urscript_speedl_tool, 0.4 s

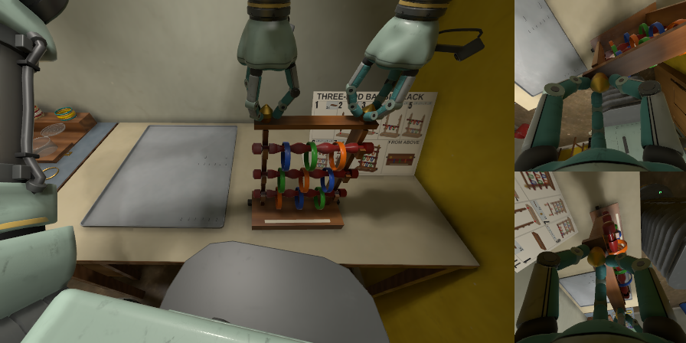R 226 198 340, 0 100 0, -73 0 -68, 24, tips 0 -27 147, 6 14 143, -16 10 146. L 15 198 337, 0 100 0, 100 0 6, 25, tips 0 24 147, 16 -15 146, -10 -12 143. Base. Head 10 48. Camera 553, 0 75 67, 100 0 0

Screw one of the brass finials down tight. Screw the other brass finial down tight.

speedl(in_tool([0.001, -0.001, 0.000, 0.00, 0.00, 0.00]), a=5) # right
rq_move(181) # right
set_thumb([0.000, -0.002, -0.002]) # right
set_index([0.035, 0.008, 0.006]) # right
set_middle([-0.024, 0.012, 0.003]) # right
speedl(in_tool([0.000, 0.001, 0.000, 0.00, 0.00, 0.00]), a=5) # left
rq_move(185) # left
set_thumb([0.000, 0.008, 0.000]) # left
set_index([0.018, -0.002, 0.001]) # left
set_middle([-0.027, -0.005, 0.008]) # left
set_base([0.000, 0.000, 0.000])
set_head([0.00, 0.00])
